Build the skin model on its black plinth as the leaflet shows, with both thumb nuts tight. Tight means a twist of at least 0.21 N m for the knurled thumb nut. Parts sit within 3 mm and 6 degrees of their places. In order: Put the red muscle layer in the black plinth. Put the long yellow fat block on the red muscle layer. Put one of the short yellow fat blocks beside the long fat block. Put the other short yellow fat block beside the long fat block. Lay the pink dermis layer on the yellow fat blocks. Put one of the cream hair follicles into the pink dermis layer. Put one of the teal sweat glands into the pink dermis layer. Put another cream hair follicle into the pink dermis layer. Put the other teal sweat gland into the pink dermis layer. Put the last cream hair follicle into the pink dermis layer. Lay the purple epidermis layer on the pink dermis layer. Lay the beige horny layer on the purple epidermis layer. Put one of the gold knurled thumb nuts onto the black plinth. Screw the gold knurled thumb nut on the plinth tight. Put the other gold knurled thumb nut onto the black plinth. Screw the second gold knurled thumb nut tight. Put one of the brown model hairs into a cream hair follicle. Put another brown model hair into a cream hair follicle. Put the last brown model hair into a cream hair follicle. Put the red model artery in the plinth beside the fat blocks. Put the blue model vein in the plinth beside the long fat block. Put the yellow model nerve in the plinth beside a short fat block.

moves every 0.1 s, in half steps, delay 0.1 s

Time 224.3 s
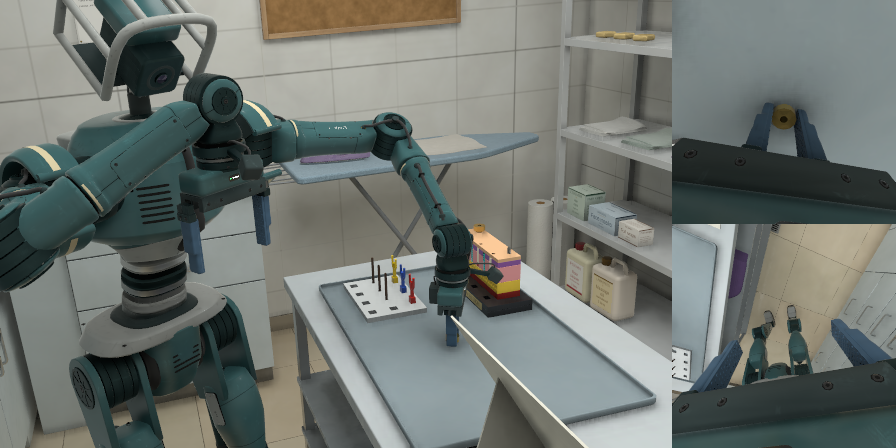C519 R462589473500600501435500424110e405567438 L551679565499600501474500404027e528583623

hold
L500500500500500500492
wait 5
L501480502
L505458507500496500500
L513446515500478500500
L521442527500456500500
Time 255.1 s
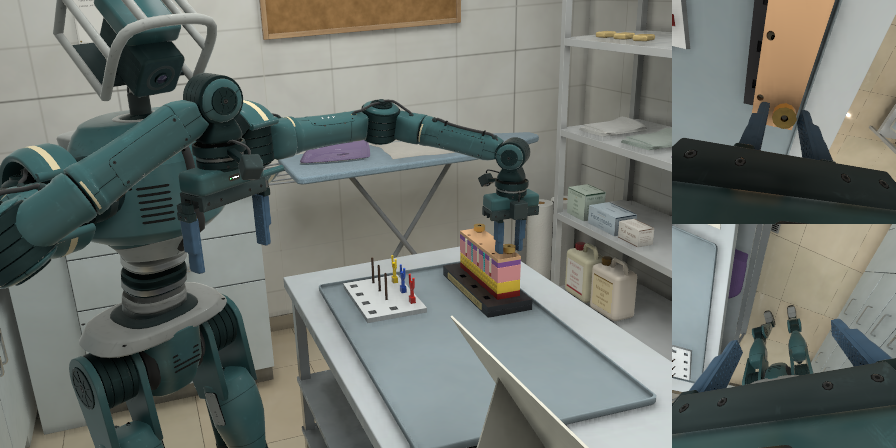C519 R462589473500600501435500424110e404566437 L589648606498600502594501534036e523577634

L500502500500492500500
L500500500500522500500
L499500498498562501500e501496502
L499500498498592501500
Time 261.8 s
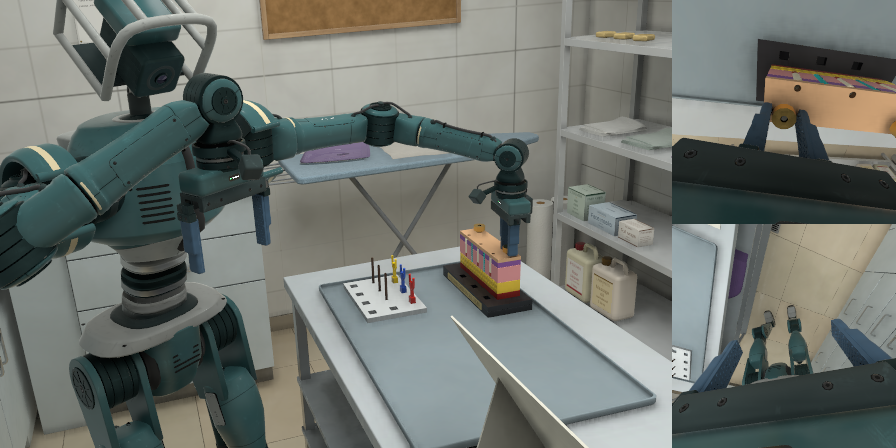C519 R462589473500600501435500424110e404566438 L590649606499600502486498599035e523578635

hold
L498488501
L496468501
L475458510
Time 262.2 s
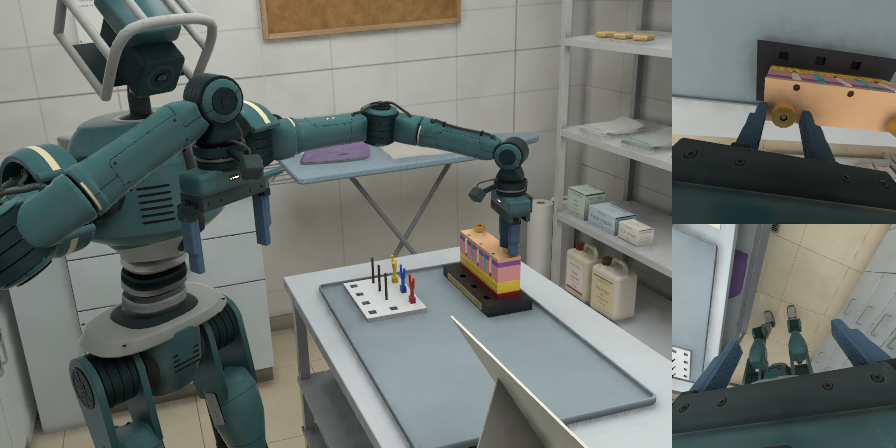C519 R462589473500600501435500424110e404566438 L589647606499600502486498599040e523578635

L444464525500498500500
L416484537500496500481
L398510546
L388526550498496501500
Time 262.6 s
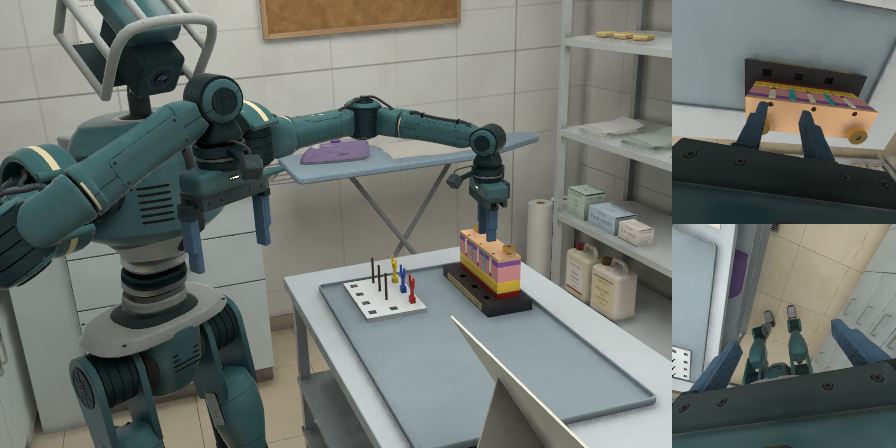C519 R462589473500600501435500424110e404566437 L576641612500600502485498599035e514577647

Re500498500 L384530551500494503500e407510576
L383530549500494503500e403512567
L382532547498496501500e397508559
L384532551498496501500e391500550
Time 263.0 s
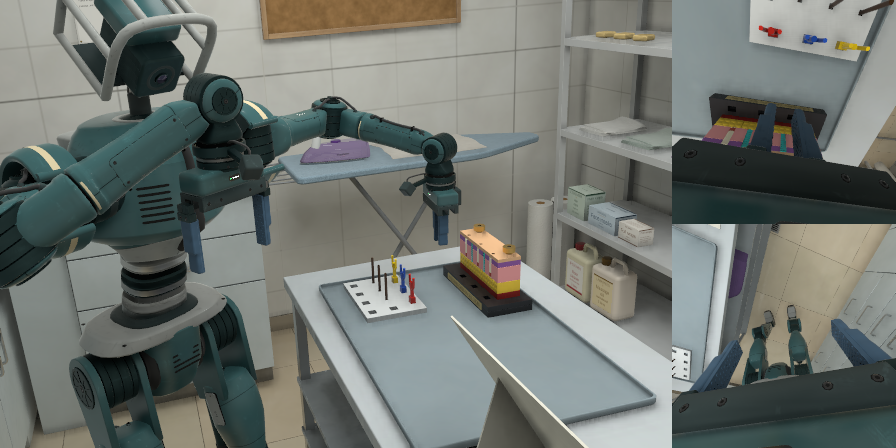C519 R462589473500600501435500424110e404566437 L551647623500600501481498598021e495578664

L386528549498496501500e389498540
L387528548498494501500e389494530
Re503502500 L398526543e393494519
L415522536501496502500e410490512
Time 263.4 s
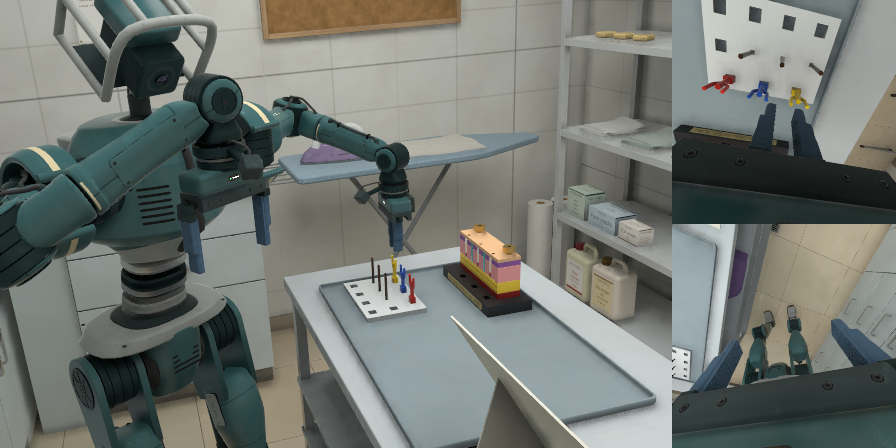C519 R462589473500600501435500424110e404566438 L526653633500600500478500597021e470578673

L441514525e439492504
L464510515
hold
hold
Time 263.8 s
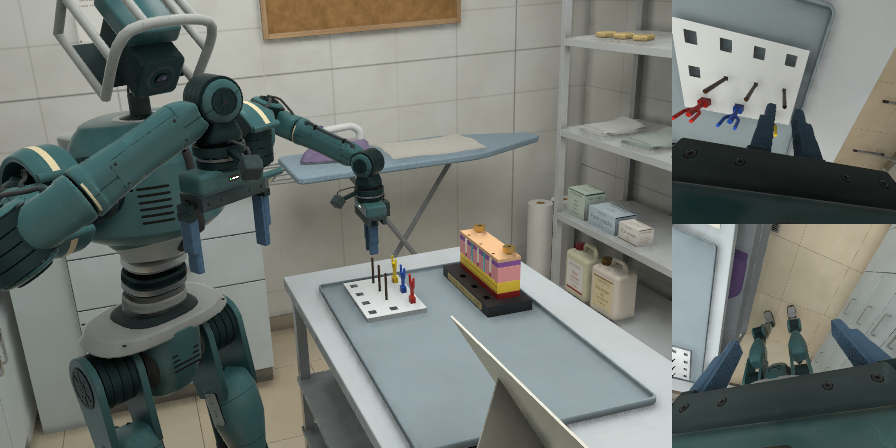C519 R462589473500600501435500424110e405567438 L515656638500600501476499597021e455577675

hold
hold
L501516502
L501534502497498500500
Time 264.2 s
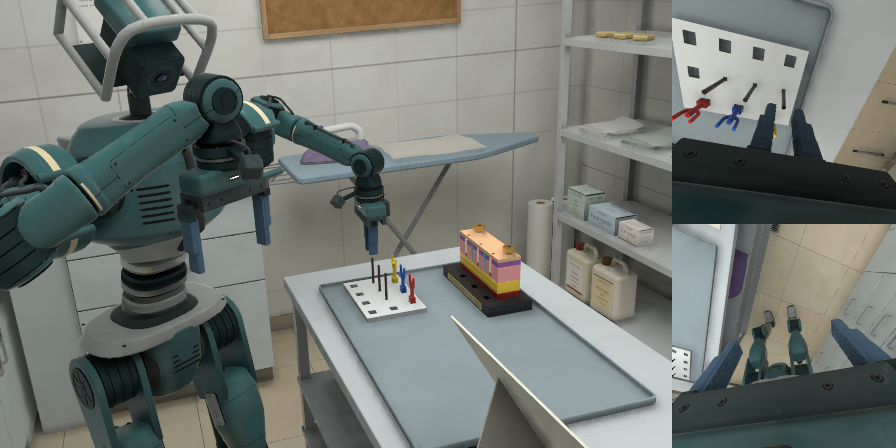C519 R462589473500600501435500424110e405567438 L515656638499600501476499597021e455576675

L503538500
L503534500
L500518500e506512498
L500506500e502508499
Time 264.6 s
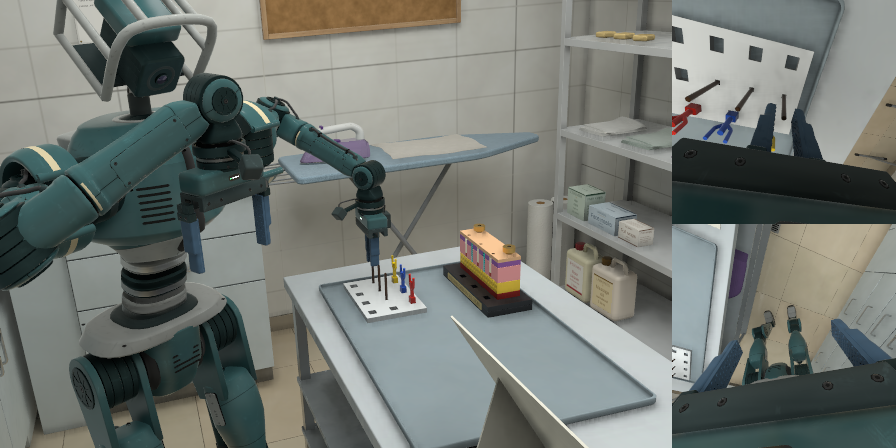C519 R462589473500600501435500424110e405567438 L515664638499600500476500597021e458577675

hold
L500498500500500500479
hold
hold
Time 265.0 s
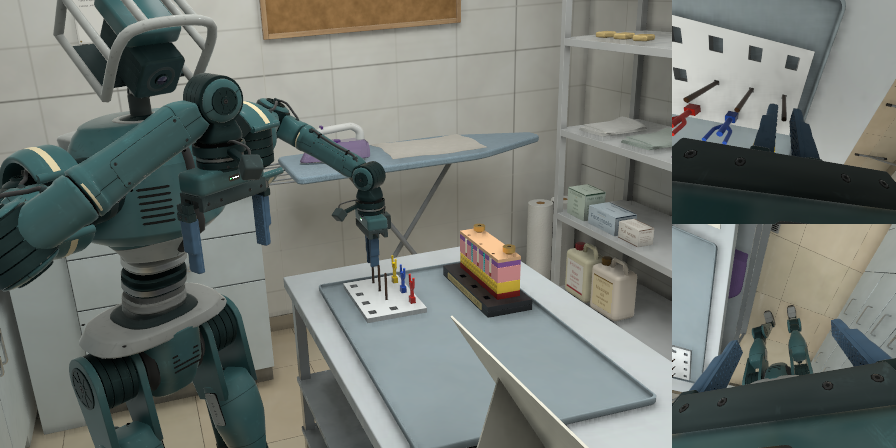C519 R462589473500600501435500424110e405567438 L515664638499600500476500597017e458578675

hold
L500502500
hold
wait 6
L500480500
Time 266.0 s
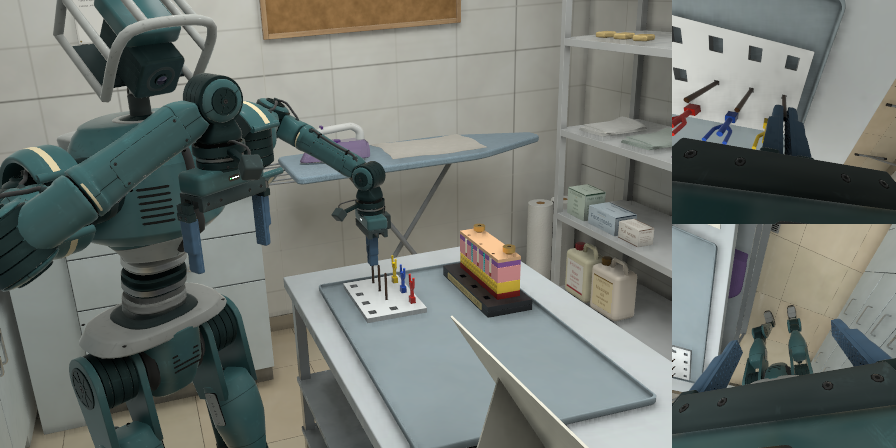C519 R462589473500600501435500424110e405567438 L515664638499600500476500597004e458578675

L503456500500498500500
L507434500500490500500e484490502
L514424500500476500500e488498501
L532420500500458500500e506502501
